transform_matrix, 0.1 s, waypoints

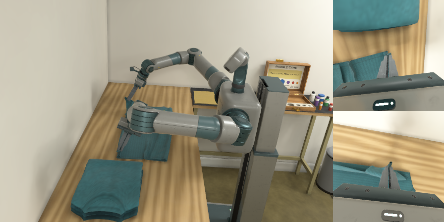R 665 -439 124, 45 2 -89, 6 -100 0, 4. L 626 62 57, 37 2 -93, 93 5 37, 4. Base. Camera 351 1468 977, 3 -90 -44, -100 -6 6
right matrix: 0.890 0.056 0.453 0.665 0.051 -0.998 0.024 -0.439 0.453 0.001 -0.891 0.124; gripper: 0.004
left matrix: -0.053 0.928 0.369 0.626 0.999 0.049 0.021 0.062 0.001 0.369 -0.929 0.057; gripper: 0.004
base: 0.000 0.000 0.000

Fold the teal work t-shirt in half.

right matrix: 0.889 0.055 0.454 0.672 0.051 -0.998 0.020 -0.459 0.455 0.005 -0.891 0.124; gripper: 0.006
left matrix: -0.053 0.928 0.368 0.633 0.999 0.049 0.020 0.042 0.000 0.369 -0.930 0.057; gripper: 0.000
base: -0.004 0.012 0.000
